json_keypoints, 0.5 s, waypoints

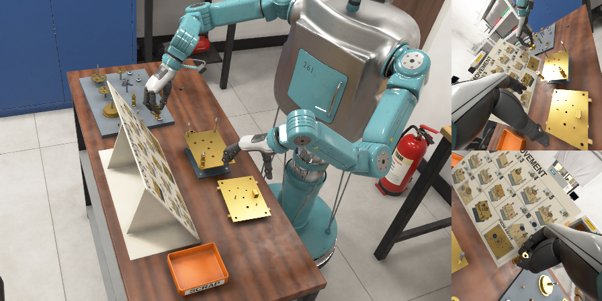R 573 -260 989, 0 0 -100, 100 0 0, 5, tips 15 35 125, 24 56 126, 6 55 126. L 559 122 1032, 0 0 -100, -42 91 0, 96, tips 15 12 123, 21 -106 124, 4 -106 125. Base. Camera 1267 646 1892, -55 -48 -68, -73 67 12
{"right": {"points": [572.9, -259.6, 1108.9, 560.5, -259.7, 988.8, 586.0, -259.6, 988.9], "thumb": [15.5, 35.2, 124.7], "index": [24.1, 56.2, 125.5], "middle": [6.2, 55.0, 125.9]}, "left": {"points": [558.3, 122.0, 1152.1, 534.5, 174.9, 1032.1, 582.8, 69.4, 1032.1], "thumb": [15.2, 12.0, 123.1], "index": [21.2, -105.7, 124.2], "middle": [4.1, -106.2, 125.3]}, "base": [0.0, 0.0, 0.000]}

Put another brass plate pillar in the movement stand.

{"right": {"points": [524.0, -174.8, 1136.1, 513.4, -174.6, 1016.2, 533.4, -174.6, 1016.1], "thumb": [15.4, 42.9, 122.7], "index": [22.9, 52.9, 124.5], "middle": [6.0, 51.3, 124.5]}, "left": {"points": [557.8, 121.8, 1152.2, 534.1, 174.6, 1032.2, 582.4, 69.1, 1032.3]}, "base": [-0.1, -0.1, 0.000]}
